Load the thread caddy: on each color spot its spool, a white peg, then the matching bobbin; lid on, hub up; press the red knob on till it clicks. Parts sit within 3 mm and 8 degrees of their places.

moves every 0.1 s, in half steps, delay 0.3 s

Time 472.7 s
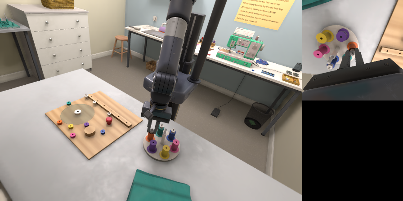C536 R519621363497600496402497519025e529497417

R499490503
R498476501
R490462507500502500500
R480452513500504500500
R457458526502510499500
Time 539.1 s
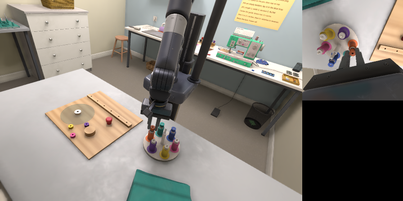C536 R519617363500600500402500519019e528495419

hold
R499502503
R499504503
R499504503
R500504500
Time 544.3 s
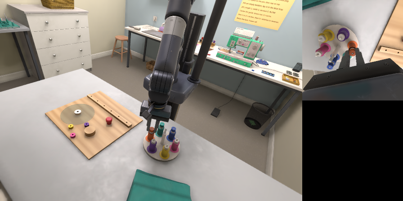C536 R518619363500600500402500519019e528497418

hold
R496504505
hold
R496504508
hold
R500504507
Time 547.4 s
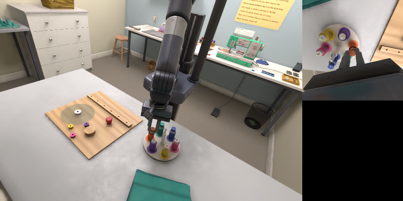C536 R519619363500600500402500519019e529497418

hold
R501504502
hold
hold
hold
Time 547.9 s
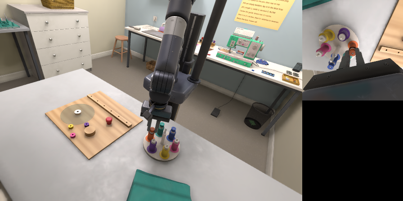C536 R519619363500600500402500519019e528497417

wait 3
R498502501
R496502501
R496504501
R497504502
hold
hold
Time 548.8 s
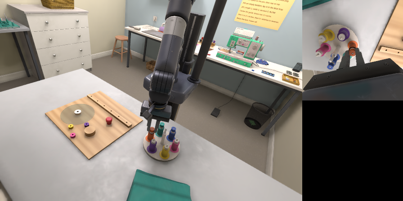C536 R518619363500600500402500519019e528497418

hold
R499502503
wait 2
R496504505
hold
R497504507
R497504507
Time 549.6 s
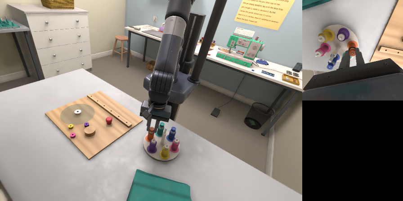C536 R518619363500600500402500519019e528496418

R498504508
hold
R500504507
R503504508
hold
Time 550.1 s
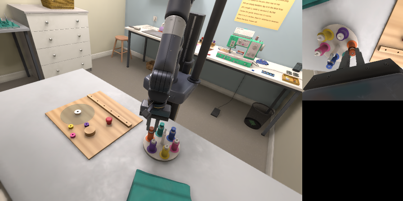C536 R518619364500600499402501519019e528496418

R503504505
R503504505
R503504505
R504502502
R503504501
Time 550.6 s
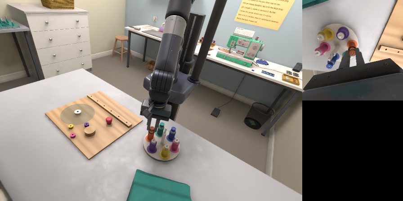C536 R518619364500600499402500519019e528496418

hold
R498504501
R498502501500502500500
R501502502500504500500
R501504502
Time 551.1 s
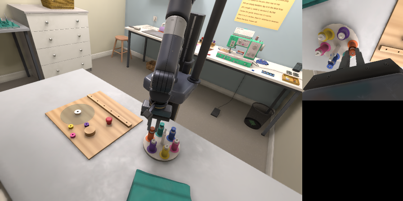C536 R519619363500600500402500519019e528496418

hold
R499506503
hold
R501504502
R499504503
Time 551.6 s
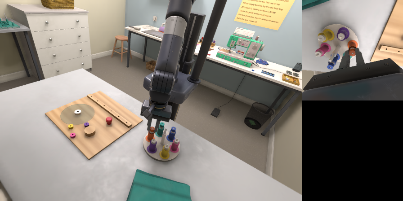C536 R519619363500600500402500520019e528496418

R499504503500494500500
R498504501499492498500
hold
R499504503500504500500
R499502503500508500500
R498504501
R499504503500498500500
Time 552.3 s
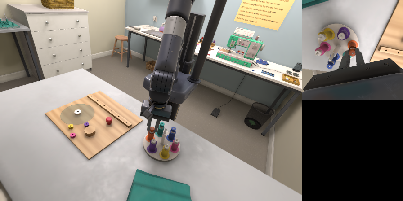C536 R519619363500600499402500517019e528496418

R499504503500492500500
hold
R499502503500502500500
R499504503500508500500
R501504502
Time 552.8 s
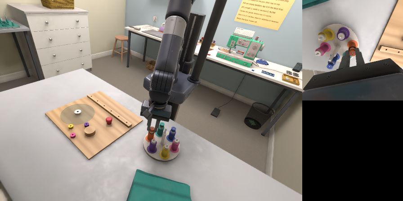C536 R519619363500600500401500517019e528496418

R501504502500498500500
R503504501500492500500
hold
R500504500500500500500
R498504501500506500500
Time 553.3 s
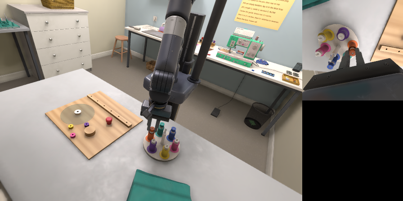C536 R519619363500600500402500519019e528496418

R498502501500506500500
R498504501
R498504501499496498500
R497504502499492498500
R495502503500496500500
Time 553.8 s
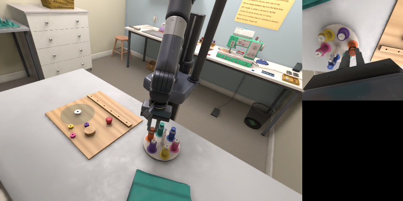C536 R519619363500600500402500520019e528496418

R498504504500504500500
R501504504500508500500
R501504504500504500500
R502504506500496500500
R503502505500492500500
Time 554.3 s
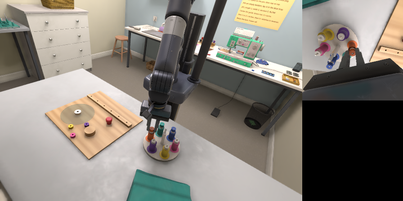C536 R518619363500600500402500519019e528496418

R504504502
R502504503500504500500
R502504503502508499500
R503504501
R502504499500498500500
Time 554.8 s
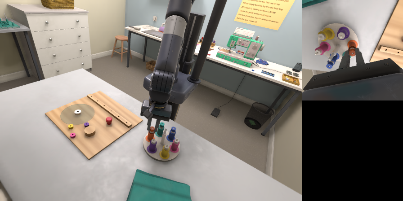C536 R519619364500600499402500517019e528496418

R502504499500492500500
hold
R498502501499500498500
R498504501499506498500
R499504498500506500500
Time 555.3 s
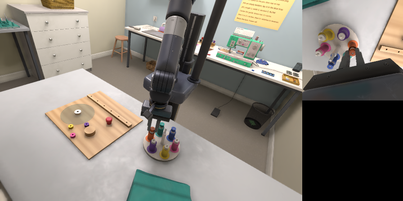C536 R519619363500600500401499517019e529496418

R497504499500500500500
R497504502500494500500
R497502502500494500500
R495502503500500500500
R496504505500506500500
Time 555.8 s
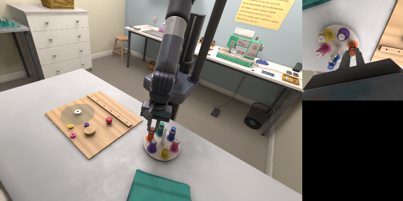C536 R519619363500600500402500519019e528497418

R499504506500506500500
R499504506500502500500
R499504506500498500500
hold
hold
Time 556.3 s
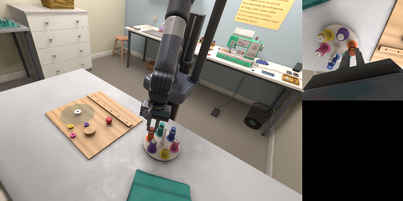C536 R518619363500600500402500520019e528496418

R498498501500500500513
hold
hold
R501500502
R501498502
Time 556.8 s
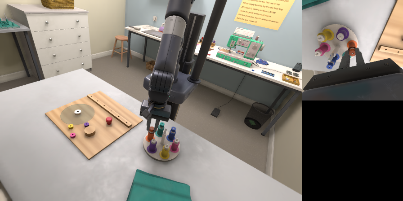C536 R518619363500600500402500519025e528496418

R499490503
R493476504
R483460504500502500500
R466454499500506500500
R437466496500512500500
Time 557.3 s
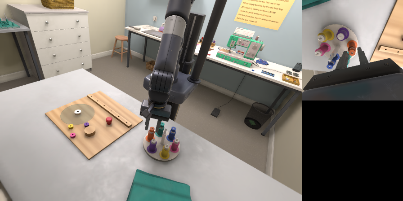C536 R518617363500600500402500519032e528495420

R413480493500516500500
R399492493500518500500
R396498492500520500500
R395500493501520502500
R393498492499520503500
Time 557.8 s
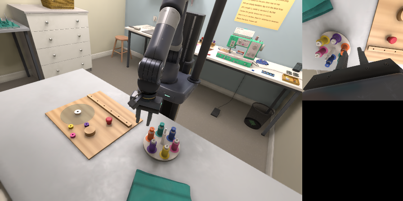C536 R500609362500600500405500530032e520495422

R393498492498520501500
R396502492500520500500
R396504492500520500500
R395508491501520502500
R396516492499520503500
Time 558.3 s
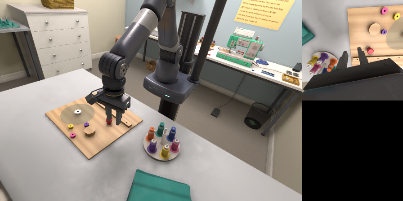C536 R473609360500600500411500546032e506502419

R402528493498518501500
R417540495498516501500
R435550496500512500500
R460548498501508502500
R480542499
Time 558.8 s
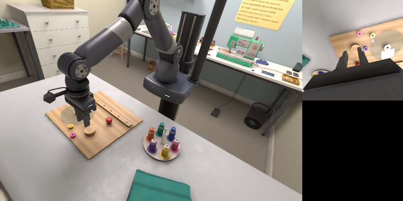C536 R446614357500600500421500561032e491517415

R493530500
R497518502498500501500
R499508503
R501502502
hold
